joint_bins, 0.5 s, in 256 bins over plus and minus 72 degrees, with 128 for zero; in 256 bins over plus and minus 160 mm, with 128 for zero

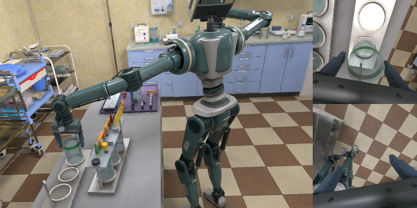R joints 30 108 -8 125 -63 99 -149, 281 -386 340, 0 0 -100, 0 -100 0, 110. L joints 101 104 -115 44 -81 78 -100, 124 801 114, 1 0 -100, 63 77 1, 88. Torso joints 486. Base. Camera -787 995 731, 71 -53 -46, -62 -78 -5

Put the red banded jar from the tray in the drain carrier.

128 128 128 128 128 128 128 255 120 131 153 135 116 140 132 203 128 128 128 128
